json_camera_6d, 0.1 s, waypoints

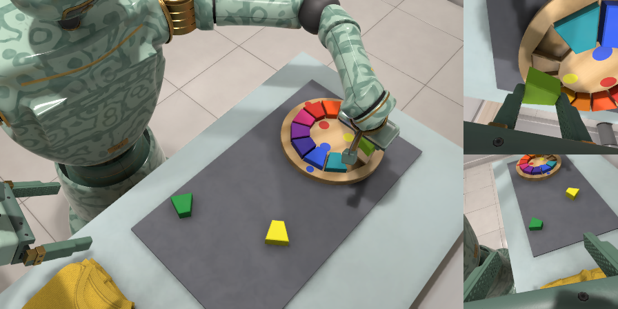R -256 94 646, 64 -1 77, 59 64 -49, 110. L 302 -37 917, 31 24 92, -71 -59 40, 43. Base. Camera 1600, 0 -56 -83
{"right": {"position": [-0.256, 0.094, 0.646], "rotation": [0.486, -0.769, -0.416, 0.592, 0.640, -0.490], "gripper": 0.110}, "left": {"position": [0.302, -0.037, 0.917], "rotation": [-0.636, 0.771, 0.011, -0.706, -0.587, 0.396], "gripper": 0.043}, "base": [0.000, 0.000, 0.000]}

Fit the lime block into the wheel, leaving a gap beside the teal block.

{"right": {"position": [-0.256, 0.094, 0.645], "rotation": [0.486, -0.769, -0.415, 0.593, 0.639, -0.490], "gripper": 0.110}, "left": {"position": [0.305, -0.036, 0.931], "rotation": [-0.513, 0.857, -0.046, -0.821, -0.475, 0.318], "gripper": 0.035}, "base": [0.000, 0.000, 0.000]}
